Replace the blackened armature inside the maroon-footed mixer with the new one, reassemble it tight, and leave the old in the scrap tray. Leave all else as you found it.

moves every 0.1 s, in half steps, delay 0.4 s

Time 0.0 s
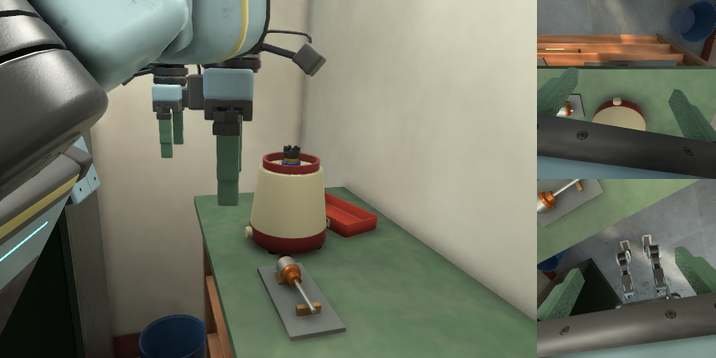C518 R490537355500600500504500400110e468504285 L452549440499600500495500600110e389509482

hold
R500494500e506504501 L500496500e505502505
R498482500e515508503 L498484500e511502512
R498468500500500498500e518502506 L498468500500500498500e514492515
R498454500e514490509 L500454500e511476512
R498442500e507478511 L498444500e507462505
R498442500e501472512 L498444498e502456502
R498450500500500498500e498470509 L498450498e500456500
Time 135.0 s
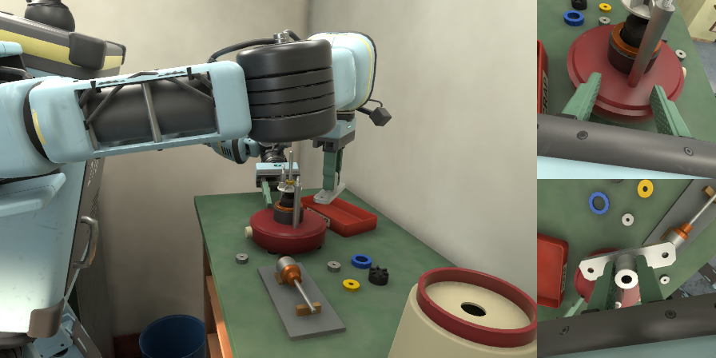C518 R533561420500600500450500413024e505509351 L511586464514545412401499483060e432553541

R549568426500550500500
R547568426500550500500
R544566431500546500500e494524473
R531566454500532500500
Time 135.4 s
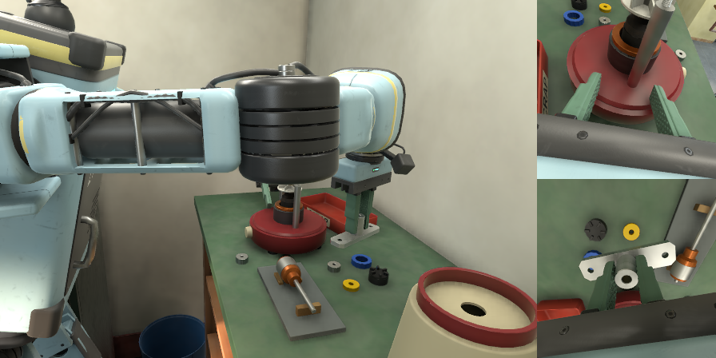C518 R543575404500600500421500438024e505517339 L511586464514545412401499483060e432553541

R516560478500516500500
R505546495
R502526502
R500510502500500498500
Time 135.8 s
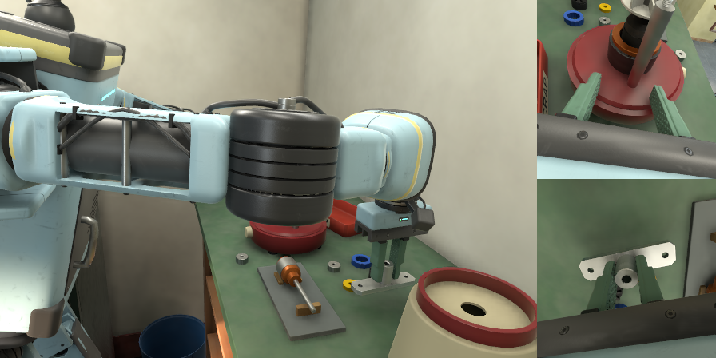C518 R553590389500600500405500469024e504523332 L511586464514545412401499483060e432553541

hold
R500506500500500500500
hold
hold
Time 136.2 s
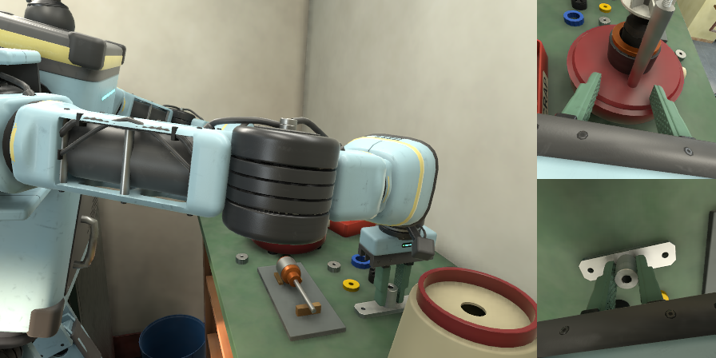C518 R554597387500600500404500473024e503528331 L511586464514545412401499484060e432553541

R502502500
R502502502500500500518
hold
R500500502
hold
R502498500
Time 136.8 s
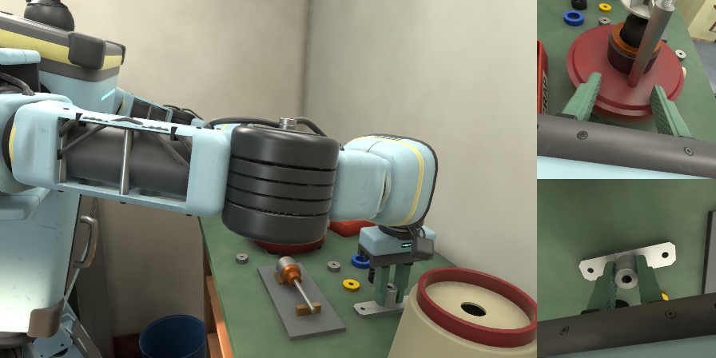C518 R554597387500600500404500473025e503528331 L511586464514545412401499484060e432553541

R502486500
R500470502
R498448509
R492432518500500500489
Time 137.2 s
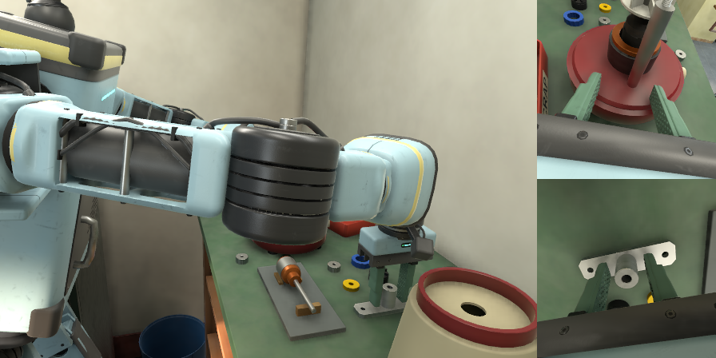C518 R553597387500600500404500473042e503528331 L511586464514545412401499484060e432553541

R476432540500502500500
R461442564500504500500
R454450578498504500500
R452450580
